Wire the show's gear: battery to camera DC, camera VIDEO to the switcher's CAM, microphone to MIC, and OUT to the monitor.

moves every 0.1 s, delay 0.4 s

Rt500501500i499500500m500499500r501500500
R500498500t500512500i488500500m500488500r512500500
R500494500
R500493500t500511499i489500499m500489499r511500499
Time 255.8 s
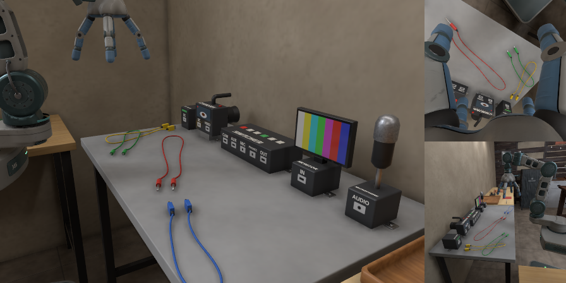C519 R431521483500600500476500597160t500407658i593500658m500593658r407500658e367478460

Rt500510499i490500499m500490499r510500499
Rt500511500i489500500m500489500r511500500
Rt500513500i488500500m500488500r512500500
Rt500513500i488500500m500488500r512500500
Rt500512500i488500500m500488500r512500500
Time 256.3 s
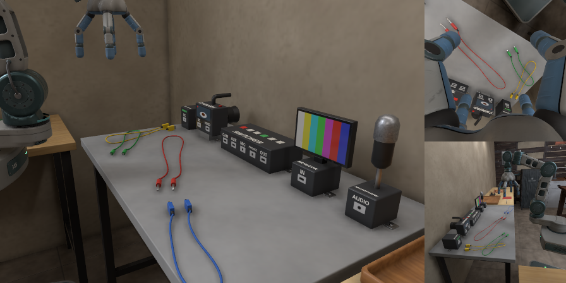C519 R431519483500600500476500597141t500420657i580500658m500580658r420500658e368478460

Rt500512500i488500500m500488500r512500500 B500500497
Rt500512500i488500500m500488500r512500500 B500500489
Rt500512500i488500500m500488500r512500500 B500500478
R500500499t500512500i488500500m500488500r512500500 B500500467
Rt500512500i488500500m500488500r512500500 B500500458
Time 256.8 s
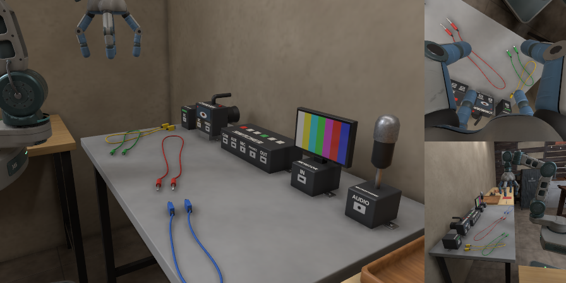C519 R431519483500600500476500597105t500440657i563500658m500563658r437500658e368478460

R500500499t500512500i488500500m500488500r512500500 B500500449
Rt500512500i488500500m500488500r512500500 B500500441
R500500499t500512500i487500500m500487500r513500500 B500500435
R500500499t500507500i487500500m500487500r513500500 B500500430
Rt500505500i489500500m500489500r511500500 B500500426
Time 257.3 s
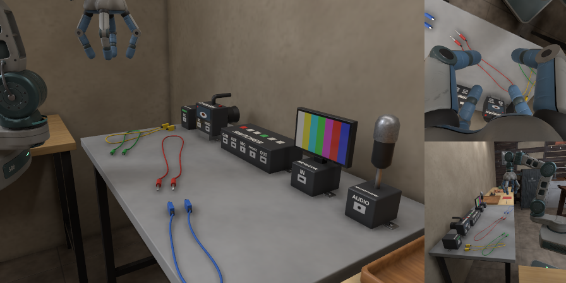C519 R434519470500600500487500599068t500459657i546500658m500546658r454500658e368478456

Rt500503500i494500500m500494500r506500500 B500500423
Rt500505499i494500498m500494498r506500498 B500500422
Rt500513495i483500492m500483492r517500492 B500500422
Rt500501500i499500500m500499500r501500500 B500500424
B500500427
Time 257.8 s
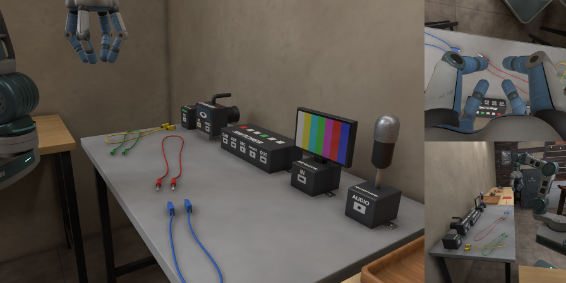C519 R435519440500600500514500599037t500472658i528500658m500528658r472500658e367478444

Rt500493503 B500500432
Rt500497501 B500500438
B500500446
B500500455
B500500464
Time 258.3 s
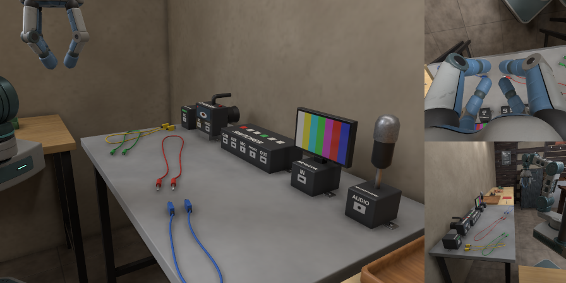C519 R427519408500600500542500591028t500476657i523500657m500523657r477500657e363478431

B500500474
R501500501 B500500484
B501500494
B507500500
B518500501
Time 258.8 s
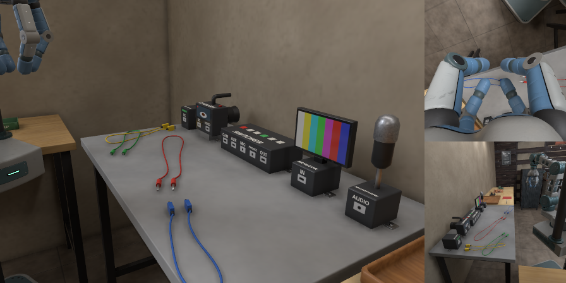C519 R417519389500600500557500582032t500474657i525500657m500525657r475500657e358478423

B530500501
B541500500
B550500500
B557500500
B561500500
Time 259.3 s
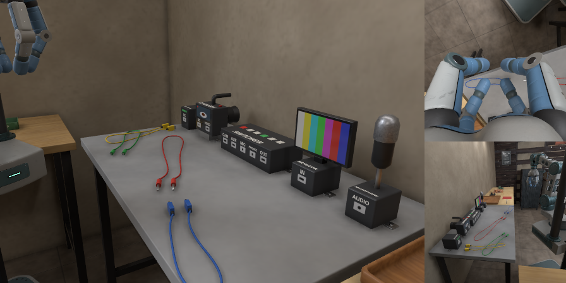C519 R420519385500600500559500581032t500474657i525500657m500525657r475500657e360478420

B563500500
B563500500
B560500500
B554500500
B546500500
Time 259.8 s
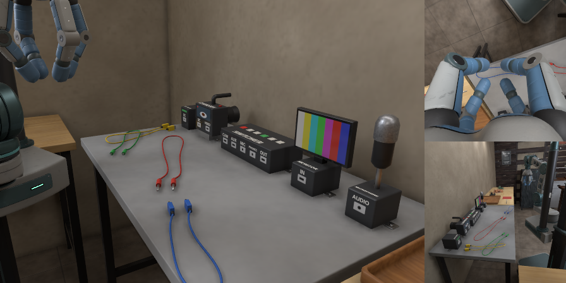C519 R445519367500600500559500581032t500474657i525500657m500525657r475500657e383478403

B537500500
B526500500
B514500500
B504500502
B500500506
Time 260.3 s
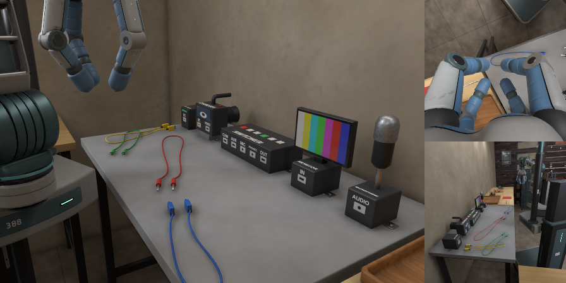C519 R469519350500600500559500581032t500474657i525500657m500525657r475500657e408478385

B499500513
B499500521
R500500501 B500500528
B500500533
B500500539
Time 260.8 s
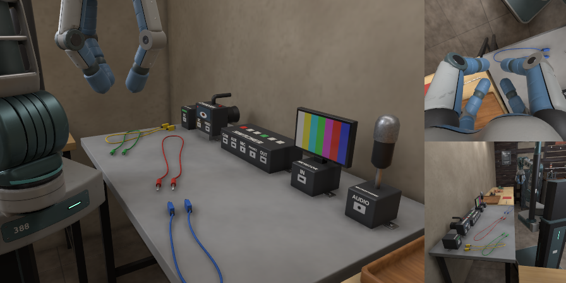C519 R473519348500600500558500582032t500474657i525500657m500525657r475500657e414478381

B500500545
B500500551
R501500501 B500500556
B500500561
B500500565
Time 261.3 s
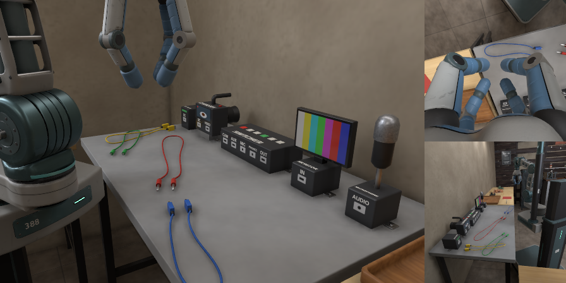C519 R481519360500600500547500588032t500474657i525500657m500525657r475500657e417478385

B500500569
B500500573
B500500576
B500500579
B500500581
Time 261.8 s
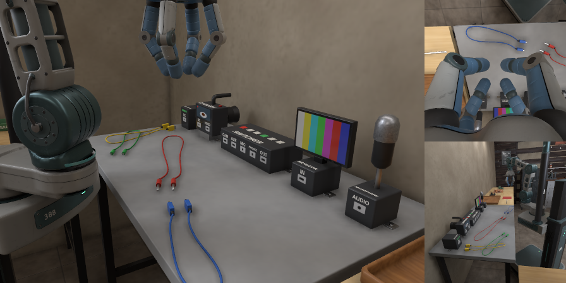C519 R490519385500600500526500597032t500474657i525500657m500525657r475500657e422478395

B500500582
B500500583
B500500584
B500500584
B500500583
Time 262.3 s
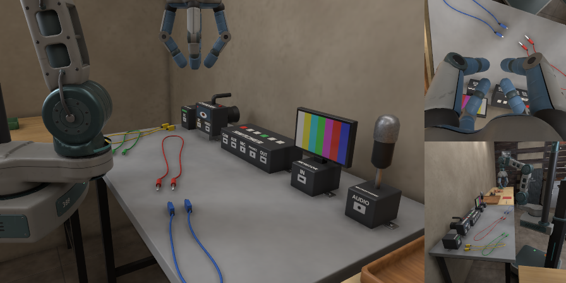C519 R492519419500600500496500600032t500474657i525500657m500525657r475500657e425478408

B500500581
B500500579
B500500577
B500500574
B500500570
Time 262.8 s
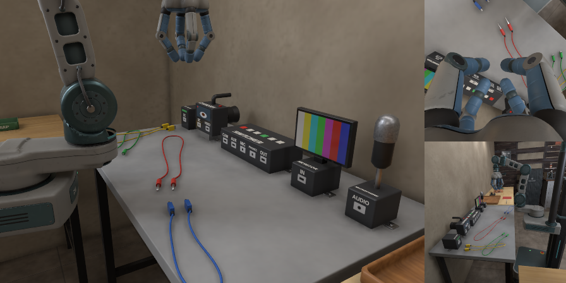C519 R484519455500600500465500594032t500474657i525500657m500525657r475500657e424478423

B500500566
B500500562
B500500557
B500500551
B500500545
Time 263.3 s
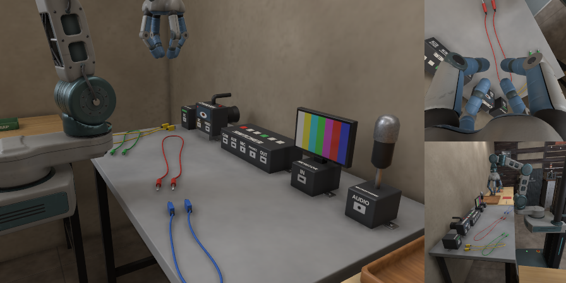C519 R467519483500600500440500580032t500474657i525500657m500525657r475500657e418478435

B500500540
B500500534
R501500499 B500500527
B500500520
B500500514
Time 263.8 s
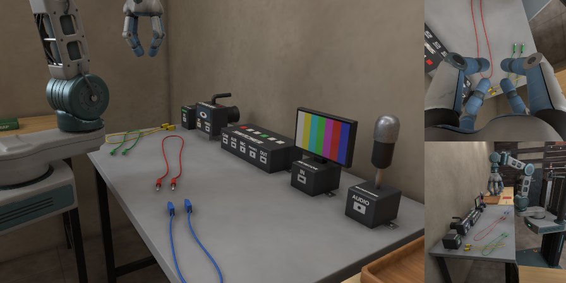C519 R451519499500600500425500566032t500474657i525500657m500525657r475500657e412478443

B500500508
hold
hold
hold
hold
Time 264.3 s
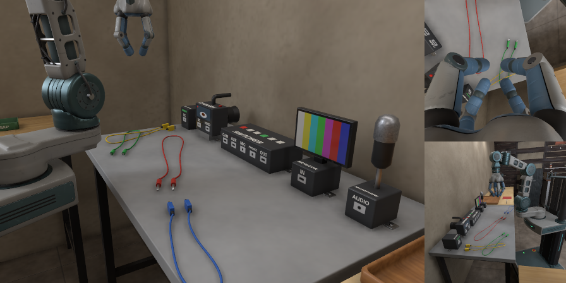C519 R443519505500600500420500560032t500474657i525500657m500525657r475500657e409478446

R499502502499497500500
R498505505498493501500
R496509510496488502500e512498507
R493513513495483503500e517498510
R491517515493478504500e518499514
R487520516492474505500e518500518
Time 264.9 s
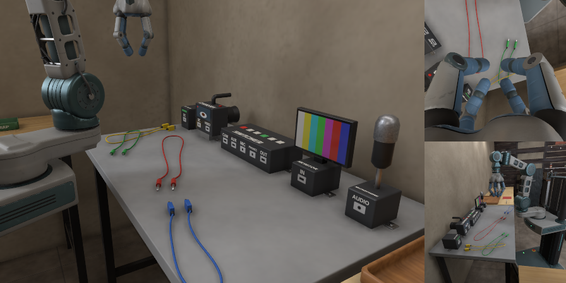C519 R443519505500600499419500558032t500474657i525500657m500525657r475500657e409478447

R482523517491470506500e517501521
R477527516490467506500e514502523
R473529514490466507500e511504525
R470532510489465507500e506507526
R468533505489465507500e502509526
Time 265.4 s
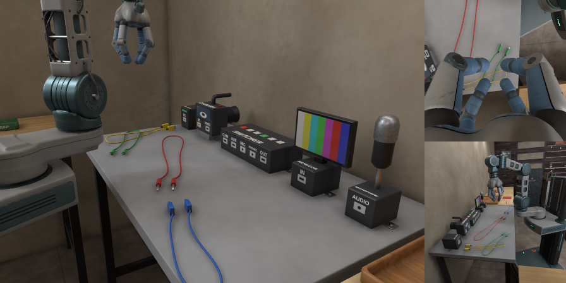C519 R439527511497599487404500527032t500474657i525500657m500525657r475500657e417477453

R466533502488465507500e497510525
R467532497488467507500e493512523
R468531494488470507500e490513519
R471529490489473507500e488512516
R474526489490476506500e487511511
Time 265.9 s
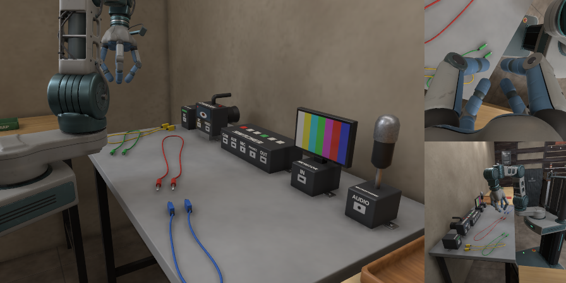C519 R424543517501594466407488466032t500474657i525500657m500525657r475500657e422480467

R478522489492480505500e488510509
R484517490494485503500e491509506
R489511493496490502500e493505503
R495506496498495502500e497504501
hold
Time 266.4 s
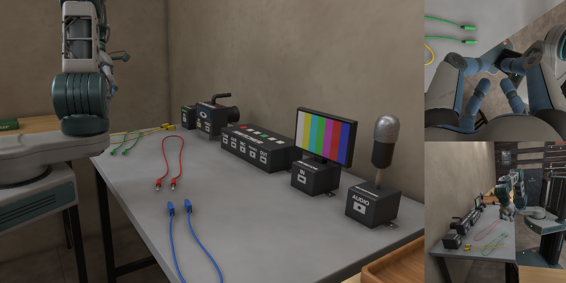C519 R408558513514585449439467428032t500474657i525500657m500525657r475500657e416487477

hold
R500500500500500500500
hold
R501504501
R507520504
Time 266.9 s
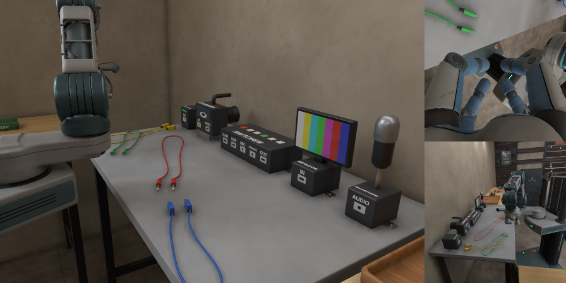C519 R403564509520582446454460421032t500474657i525500657m500525657r475500657e413490479

R512536507
R516544509
R514541508
R508525504
R503508501
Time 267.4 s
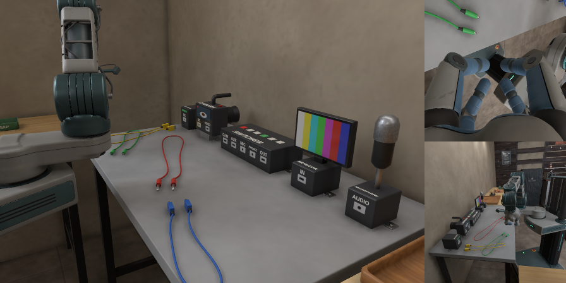C519 R404567510520582446454460421032t500474657i525500657m500525657r475500657e414493480

hold
hold
R503504500495505499500
R507508500491510498500
R509511500489511498500
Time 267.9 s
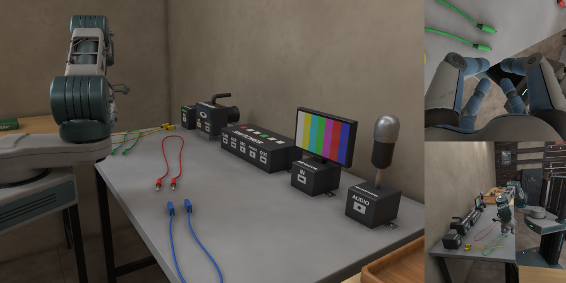C519 R409583513520582446454459421032t500474657i525500657m500525657r475500657e418508485

R509510499490511498500
R509510498490511498500
R509512499490511498500
R511517499490511498500
R512520498491510498500
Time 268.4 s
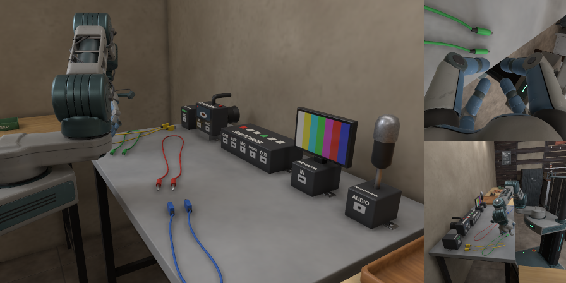C519 R412585513515575436445452432032t500474657i525500657m500525657r475500657e418505493

R508517498494506499500
R503511499t500501500i499500500m500499500r501500500
R500507500t500504499i495500498m500494498r506500498
R500506501t500504500i496500500m500496500r504500500
R500504501t500502499i496500499m500497499r503500499
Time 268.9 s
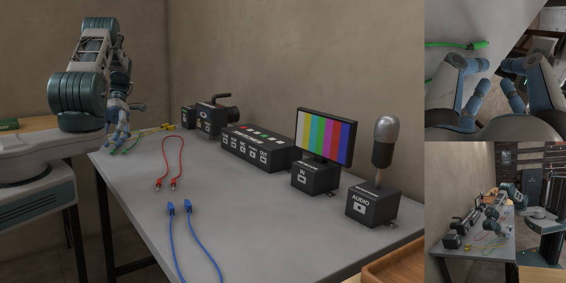C519 R417593511502561421431444454032t500474657i525500657m500525657r475500657e420509507

R500503501t500501501i499500501m500500501r500500501
Rt500502499i497500499m500497499r503500499
Rt500505498i493500497m500492497r508500497
Rt500506497i491500496m500490496r510500496
Rt500498501i503500501m500502501r498500501
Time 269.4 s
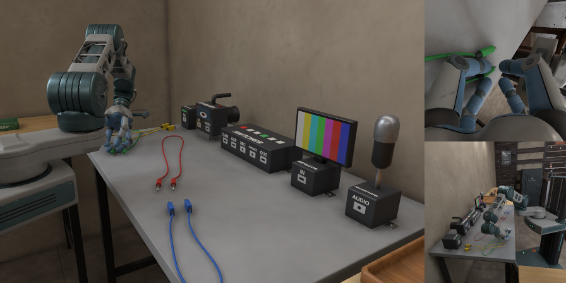C519 R417597511501560420430443457025t500478657i521500657m500521657r479500657e420513509

R500500500m500506503r494500503
Rt500495503r491500504
R500502500r493500503
R500503500t500499501i501500501r497500501
hold
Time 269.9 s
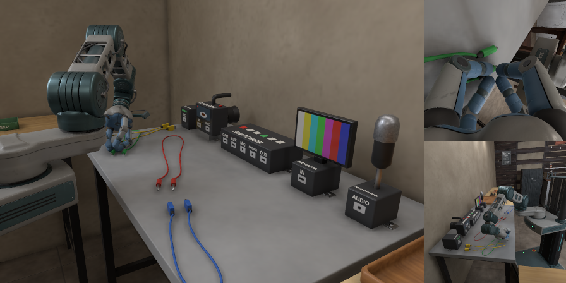C519 R417598512501560420430443456013t500482655i515500654m500514654r485500655e420513509

Rt500498501
hold
Rt500497501
Rt500503501i495500500m500495500r502500501
R500504500t500504501r503500501
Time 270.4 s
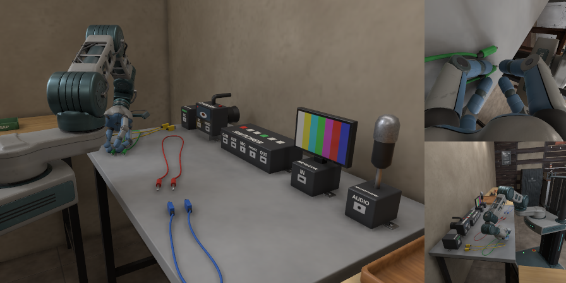C519 R417598512501560420430443456022t500480657i522500657m500521657r480500657e420513509

R499505500t500499501i495500500m500495500r504500501
Rt500502499i497500499m500497499r502500499
R500505499t500505498i493500497m500493497r507500497
Rt500509496i489500494m500489494r511500494
Ri489500494m500489494r512500494
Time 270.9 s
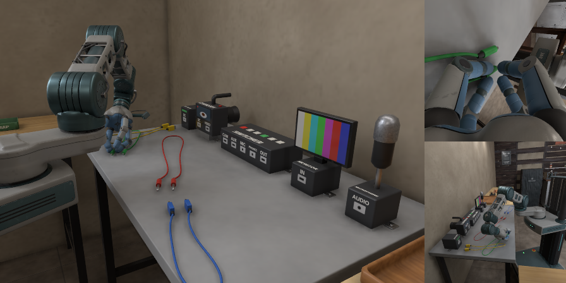C519 R417598512501560420430443456015t500483658i518500658m500517658r482500657e420513509

Ri493500496m500493496
hold
R500503499
R500501499
R499499499501500500500
R499498496505499500500
R499498491509497500500t500507497i496500498m500496498r510500495
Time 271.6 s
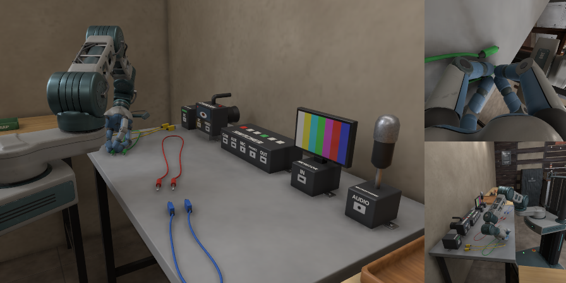C519 R417598512501560420430443456007t500484657i511500654m500510654r484500657e420514509

R499498487512496500500t500504498i499500500m500499500r506500497e501484464
R498499485514495501500i500500501m500500501r506500498e499481458
R498499482515494501500t500504499i501500501m500501501r505500498
R499499479515493501500r506500498
R498500476512491502500i499500499m500499499
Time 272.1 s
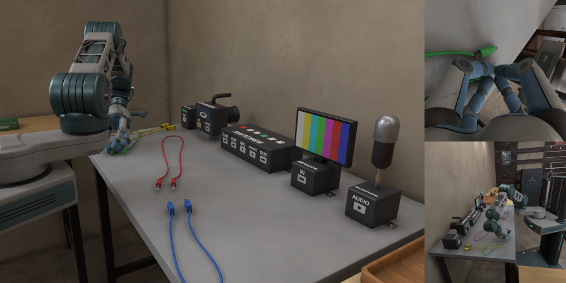C519 R417598509503567426432448449007t500484657i511500654m500510654r483500657e421511503

R498501472508488502500
R500501469503486500500
R502500468498485499500
R503500471494485498500t500504498i497500499m500498499r506500497
R504501473493486497500t500504498i496500498m500496498r507500497
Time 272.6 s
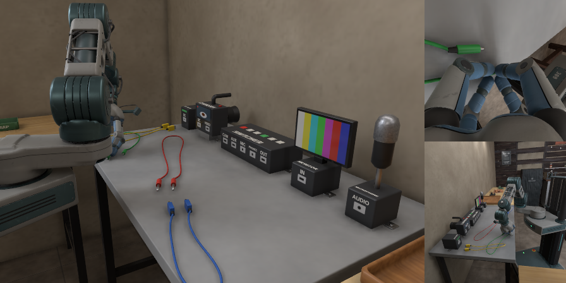C519 R416598499510583445441461429007t500485657i512500656m500512656r484500657e420500481

R505501477493487497500t500504498i495500498m500495498r507500497
R504500481494490496500t500505498i494500497m500494497r508500496
R500501488497494493500i493500497m500493497r509500496
R495502494500498489500t500506497r510500495
R494503497501500485500t500503498i497500498m500497498r506500497
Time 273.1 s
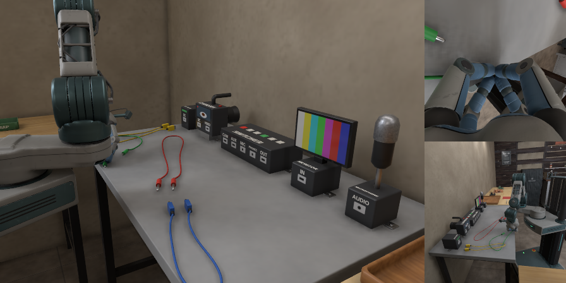C519 R419598484526580446461457418005t500487656i512500655m500511655r486500656e414494471

R494504497502501484500t500497500i504500501m500504501r499500500
R495504497502501486500t500494501i508500502m500509502r495500501
R496504498501501488500t500493501i508500502m500509502r494500501
R497505499501501490500t500493502r493500502
R496505500502501491500t500493503m500503501
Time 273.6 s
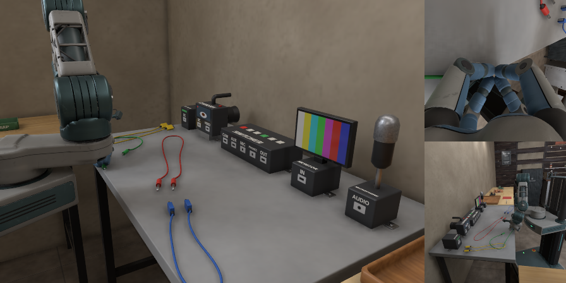C519 R418598479544572446459463417005t500487656i511500655m500511655r486500656e406495472

R496505500502501491500t500493504r499500501
R497505500501501490500t500493503
R497506500501501490500t500493503r501500500
R497506500502502491500t500493503e486516506
R497507501502502489500t500494503
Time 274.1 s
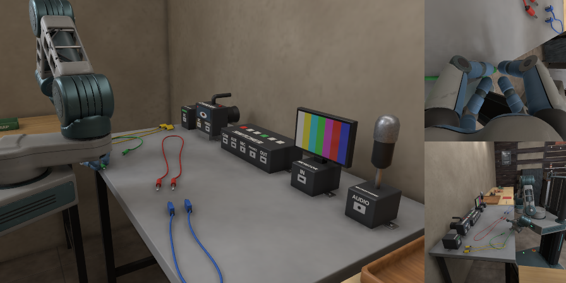C519 R417598478557564448451476416018t500483656i519500657m500520657r479500658e397498476

R497507501503502487500
R498504500502502490500t500501500
Rt500502499
Rt500503499
Rt500503499
